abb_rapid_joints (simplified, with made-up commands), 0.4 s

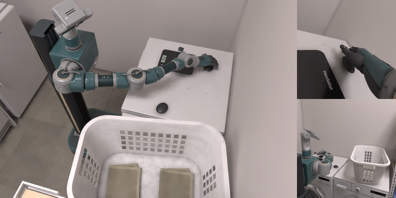R joints 81 -19 -91 31 -116 29 -156, 704 319 9, 26 21 -94, 72 61 33, 14, tips 69 88 87, 29 113 118, 6 121 126, -19 113 120, -42 96 104. Torso joints 597. Camera 652 -788 1194, -15 55 -82, 96 27 0
MoveAbsJ [81.0,-19.4,-91.3,31.5,-116.3,29.0,-156.0], v10, fine, tool0;
g_MoveTo 14.1;
Set_thumb [68.8,87.8,86.8];
Set_index [29.4,113.2,118.2];
Set_middle [5.7,120.6,125.7];
Set_ring [-18.9,113.2,119.7];
Set_little [-42.4,95.9,103.8];
Set_torso [596.8];

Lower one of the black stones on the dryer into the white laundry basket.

MoveAbsJ [79.6,-18.6,-92.0,32.3,-116.9,27.8,-155.8], v40, fine, tool0;
Set_thumb [68.4,87.3,87.0];
Set_index [29.3,113.1,118.2];
Set_middle [5.6,119.8,125.2];
Set_ring [-19.1,113.2,120.0];
Set_little [-42.7,96.0,103.7];
